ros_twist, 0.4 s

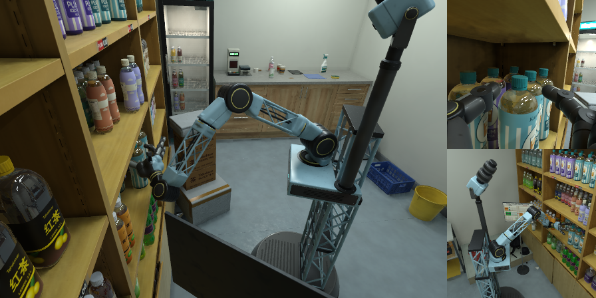R 868 294 1222, 77 -61 20, -62 -78 0, 62, tips 0 -43 175, 30 123 158, 0 42 178, -30 124 158. Base. Camera 274 1145 1832, 19 -83 -52, -97 -24 3

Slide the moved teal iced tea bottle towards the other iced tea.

twist: {linear: {x: -0.200, y: -0.043, z: 0.000}, angular: {x: 0.00, y: 0.00, z: 0.43}}
gripper: {position: 0.066}
thumb: {thumb_x: 0.000, thumb_y: -0.002, thumb_z: 0.002}
index: {index_x: 0.000, index_y: 0.002, index_z: -0.003}
middle: {middle_x: 0.000, middle_y: 0.000, middle_z: 0.000}
ring: {ring_x: 0.000, ring_y: 0.000, ring_z: 0.000}
cmd_vel: {linear: {x: 0.000, y: 0.000}, angular: {z: 0.000}}
